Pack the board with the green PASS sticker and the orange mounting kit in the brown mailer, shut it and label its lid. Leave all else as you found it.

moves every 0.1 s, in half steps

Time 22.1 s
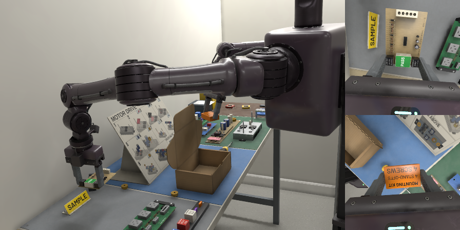C516 R533609610472595487457500590074e626537610 L427619493502600507594501467069e480534440

L541414531499484498500e505438504
L554426544500478500500e506446506
L563440552500474500500e506456510
L569450558502472499500e506460517
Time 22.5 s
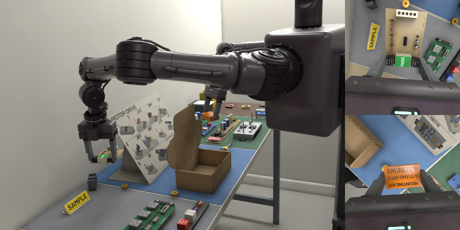C516 R533609610472595487457500590074e626538610 L439604504500600507599501484069e481522439

L571454560502470499500e505466523
L571454560500470500500e506464529
L571454560500470500500e507462538
L571456560502470499500e511458540
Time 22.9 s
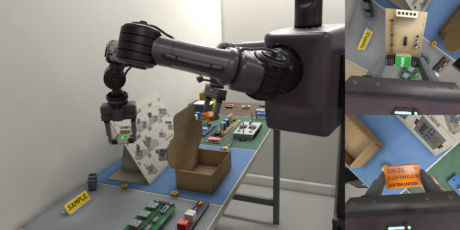C516 R533609610472595487457500590074e626538610 L452596515499600507600501504069e483513443

L571456560502470499500e512462545
L569454558502470499500e515462550
L569454558502470499500e519462552
L569456558500468500500e523460556
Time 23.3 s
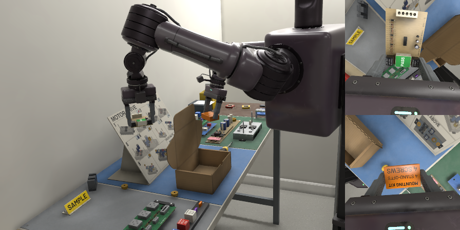C516 R533609611472595487457500590074e626538610 L470585531497600507595501530069e487504452

L569456558500470500500e528458560
L569454558502470499500e533460560
L568456556502470499500e537462559
L566456556502470499500e540464560
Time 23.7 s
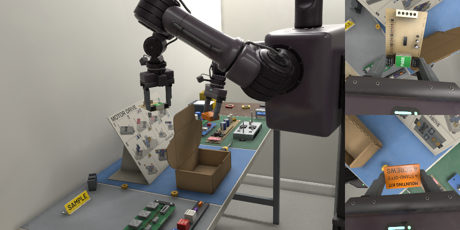C516 R534609611472595487457500590074e626538610 L483576543496600506587501549069e494494464

L556462548500474500500
L543472534500482500500
L525482517502490499500
L509492504502496499500
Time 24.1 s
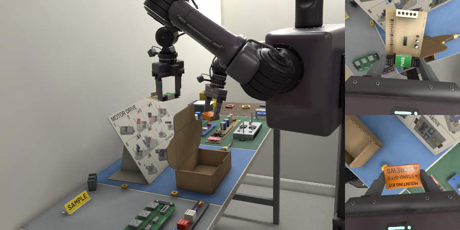C516 R534609611472595487457500590074e626538610 L493570552495600506579500561069e499491472

hold
hold
hold
hold
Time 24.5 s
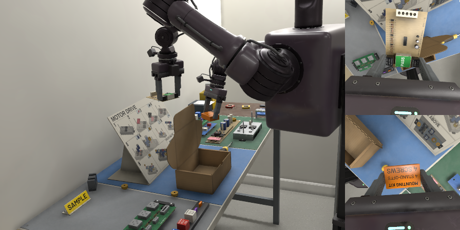C516 R533609611472595487457500590074e626538610 L492570551495600506579500561069e499491472

hold
L500498496
hold
hold
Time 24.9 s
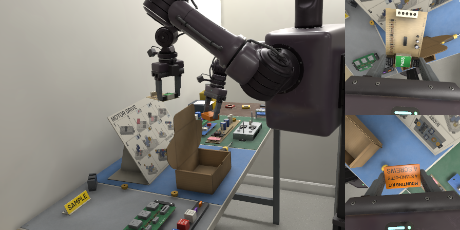C516 R534609611472595487457500591074e626538610 L492570551495600506579500561069e499491472

hold
hold
hold
B494496505
B484488513
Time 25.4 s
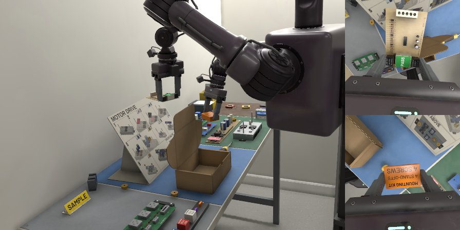C516 R533609610472595487457500590074e627538610 L492570551495600506579500562069e500491471

B473480521
B464474528
B457468533
B453465537
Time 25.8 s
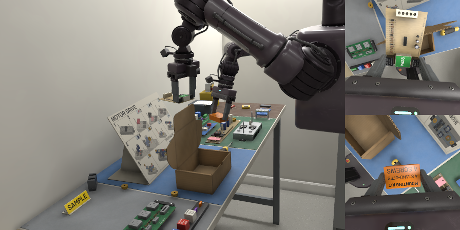C516 R544609601473595484448500586074e635538611 L509570538494600506573500569069e520490461

B452464538
B455465537
B459468534
B465474528
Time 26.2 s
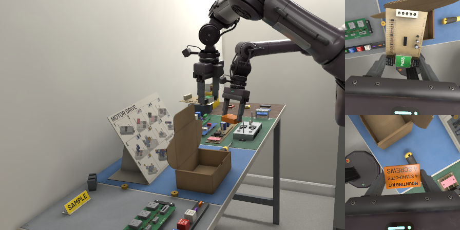C516 R556609594475595481439500579074e645538613 L528570527494600505564501577069e548491452

B473481521
B484488513
hold
hold
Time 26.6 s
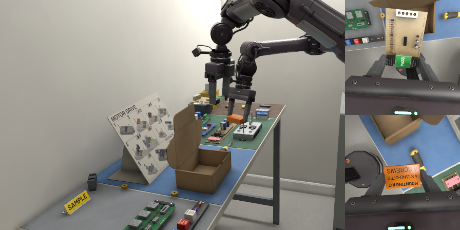C516 R560609592476595481437500577074e648538614 L534570524494600504562501579069e560491449

hold
hold
hold
hold
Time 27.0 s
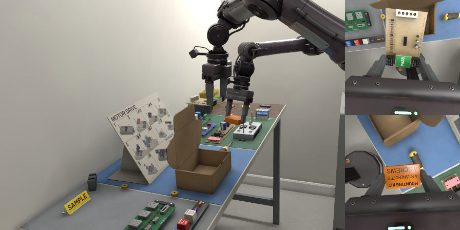C516 R558609592476595481437500578074e649538614 L532570524494600504562500578069e559491449

L507496496
hold
hold
hold
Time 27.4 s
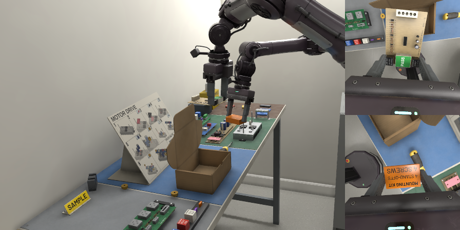C516 R559609592476595480437500577074e649538614 L533570524494600504562500579069e559491449

L498522501500498500500
L497548507500494500500
L492572514501490502500
L487590520501490502500
